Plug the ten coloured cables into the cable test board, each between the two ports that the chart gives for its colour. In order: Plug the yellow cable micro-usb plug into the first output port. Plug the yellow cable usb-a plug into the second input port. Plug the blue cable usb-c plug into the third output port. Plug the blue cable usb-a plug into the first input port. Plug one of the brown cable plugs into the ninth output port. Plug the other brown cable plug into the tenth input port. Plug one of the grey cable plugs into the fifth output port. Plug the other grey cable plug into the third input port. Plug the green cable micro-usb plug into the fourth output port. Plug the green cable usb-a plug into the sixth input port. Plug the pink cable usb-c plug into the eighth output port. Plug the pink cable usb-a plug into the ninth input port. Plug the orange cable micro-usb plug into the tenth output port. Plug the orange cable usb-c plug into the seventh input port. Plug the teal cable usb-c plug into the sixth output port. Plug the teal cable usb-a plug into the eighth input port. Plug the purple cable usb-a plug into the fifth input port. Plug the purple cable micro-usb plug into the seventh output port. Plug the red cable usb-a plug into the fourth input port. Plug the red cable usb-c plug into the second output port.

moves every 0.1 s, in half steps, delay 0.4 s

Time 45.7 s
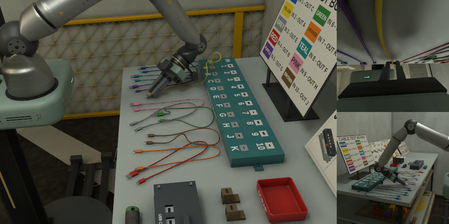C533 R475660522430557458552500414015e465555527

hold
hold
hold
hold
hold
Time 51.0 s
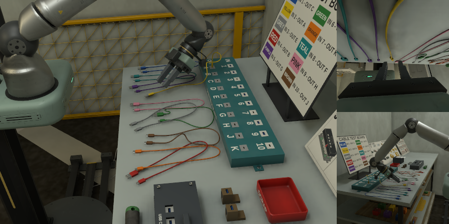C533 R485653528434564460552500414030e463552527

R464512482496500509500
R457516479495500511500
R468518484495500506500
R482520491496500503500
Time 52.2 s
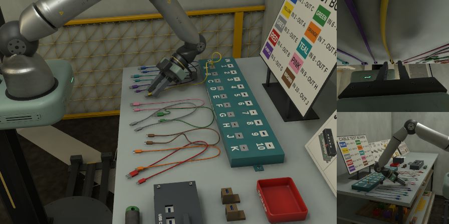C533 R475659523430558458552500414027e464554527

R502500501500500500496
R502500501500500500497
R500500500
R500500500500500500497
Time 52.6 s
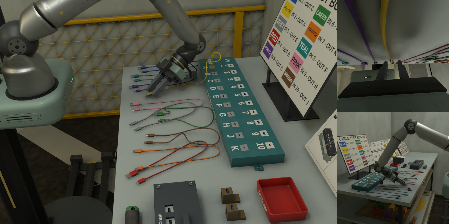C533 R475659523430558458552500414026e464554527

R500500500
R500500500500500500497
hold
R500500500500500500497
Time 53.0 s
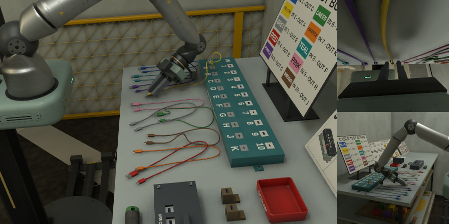C533 R475659523430558458552500414018e464555527

hold
R500500500500500500497
hold
R500500500500500500497
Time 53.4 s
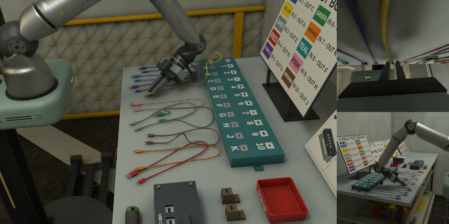C533 R475659523430558458552500414012e464555527

hold
hold
hold
R500504500
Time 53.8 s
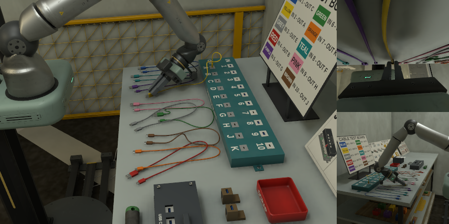C533 R475659523430558458552500414007e464555527

R500508500
R500512500
R500518500
R500520500
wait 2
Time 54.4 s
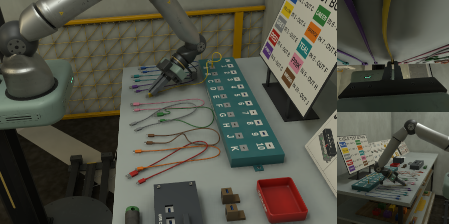C533 R475659523430557458552500414006e465555527

hold
hold
hold
hold
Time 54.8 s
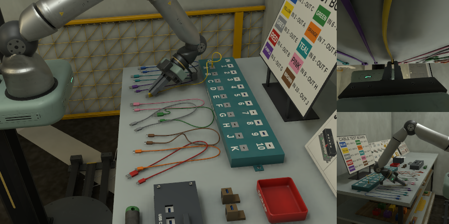C533 R475660523429556457552500414006e465556527

R500510500
R501496498
R510470503496504489500
R522440504489508481500
R541422511480516468500
R559416516474524458500
R567416517469530454500
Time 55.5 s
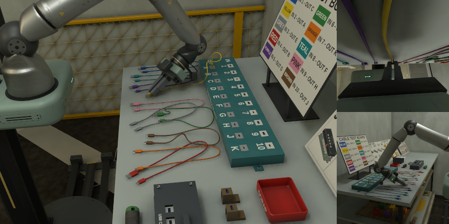C533 R476657523430558457551498414006e463553527

R570426516467532450500
R572448517468536447500
R573470518470540443500
R574490516472544439500
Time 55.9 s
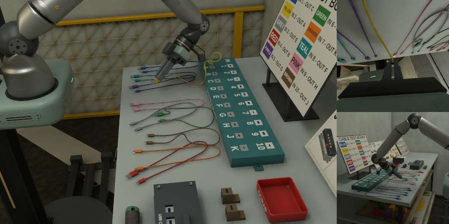C533 R486641526440567457535473410006e455542530

R574500516474548438500
R576504517480550437500
R576504517483550436500
R575502519484550437500
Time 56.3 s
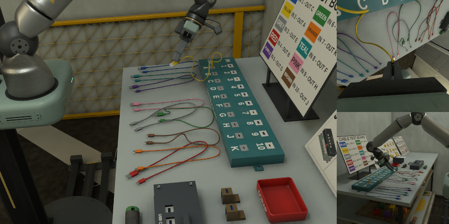C533 R504631530460580454484445418006e451540536

R575504519488552438500
R575504519493552437500
R576506517497550438500
R579514521500544445500
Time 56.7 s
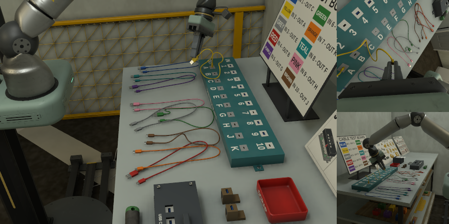C533 R520632534483587454432455442006e450543542

R582528520502538454500
R574538523504530464500
R562546524504522473500
R540548524502512483500
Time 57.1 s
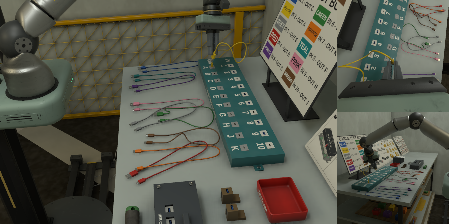C533 R535633538502589454405488471006e451550548

R517546524
R503536526501500498500
R499526524
R498518517
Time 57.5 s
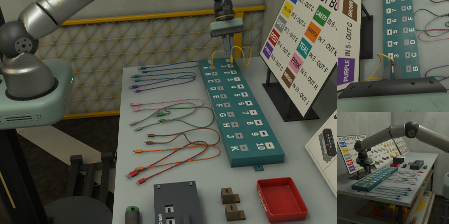C533 R550641543514588454401512492006e457564551

R500514509
R500508504
R500506500
hold
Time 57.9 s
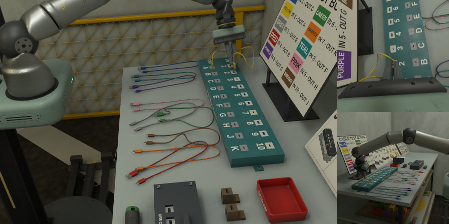C533 R551648548516587454401514493006e458569553

hold
hold
hold
hold
R497504501
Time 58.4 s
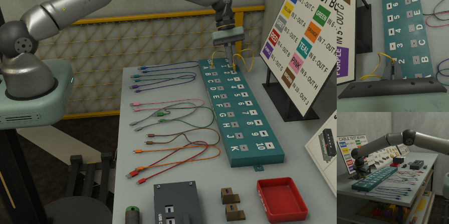C533 R551649549516587454401514493006e459570553

R496502503
R495500502
R493500501
R494502499
R494502499
R498502495500500504500
R501502489500500509500
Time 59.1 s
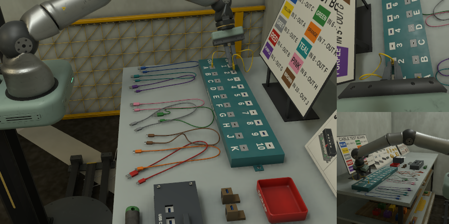C533 R550649549516587454401514492006e458569554

R504502487497502512500
R504502491493500514500
R504504495490500515500
R504506497489500513500
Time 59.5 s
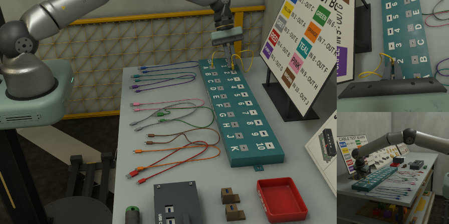C533 R550649549514588454401512492006e459570553

R503506499488500507500
R499508502487500503500
R499512502
R499514502498500499500
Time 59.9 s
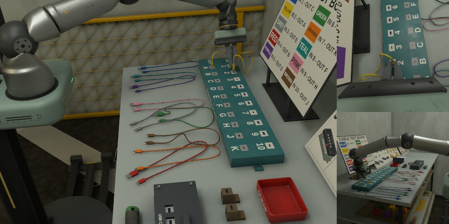C533 R551650548505586449400501492006e464581549

R500514500
hold
hold
hold
